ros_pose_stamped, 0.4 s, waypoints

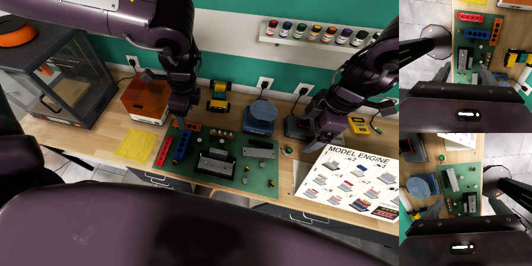R 440 -232 1166, 0 0 -100, -100 0 0, 110. L 410 133 1167, 0 0 -100, 100 0 0, 70. Base. Camera 122 16 1576, 50 13 -86, 24 -97 0
right_pose: {position: {x: 0.4398, y: -0.2319, z: 1.1658}, orientation: {x: -0.709, y: 0.706, z: 0.000, w: 0.000}}
right_gripper: {position: 0.1100}
left_pose: {position: {x: 0.4096, y: 0.1334, z: 1.1673}, orientation: {x: -0.706, y: -0.709, z: -0.002, w: 0.000}}
left_gripper: {position: 0.0700}
base: {forward: 0.0000, left: 0.0000, turn_left: 0.000}

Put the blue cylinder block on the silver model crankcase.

right_pose: {position: {x: 0.4397, y: -0.2317, z: 1.0639}, orientation: {x: -0.709, y: 0.706, z: 0.000, w: 0.001}}
left_pose: {position: {x: 0.4085, y: 0.1331, z: 1.0647}, orientation: {x: -0.705, y: -0.709, z: -0.003, w: 0.001}}
base: {forward: 0.0000, left: 0.0002, turn_left: 0.000}
